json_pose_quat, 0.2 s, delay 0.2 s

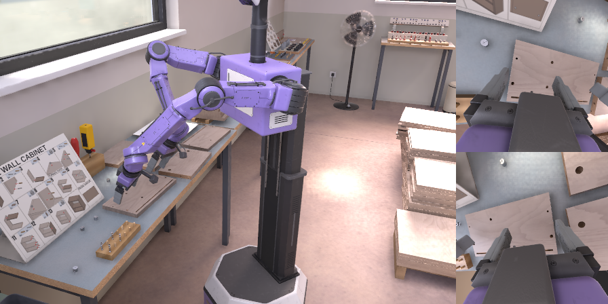R 436 -168 878, 42 -23 -88, -77 -60 -21, 94. L 609 -32 878, 12 -46 -88, -77 -60 21, 94. Base. Camera 938 1311 1663, -45 -79 -42, -87 50 1
{"right": {"position": [0.436, -0.168, 0.878], "rotation": [0.006, 0.858, -0.450, 0.247], "gripper": 0.094}, "left": {"position": [0.609, -0.032, 0.878], "rotation": [0.190, 0.882, -0.402, 0.154], "gripper": 0.094}, "base": [0.000, 0.000, 0.000]}

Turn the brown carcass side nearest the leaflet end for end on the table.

{"right": {"position": [0.436, -0.168, 0.841]}, "left": {"position": [0.609, -0.033, 0.842], "rotation": [0.193, 0.879, -0.406, 0.157]}}
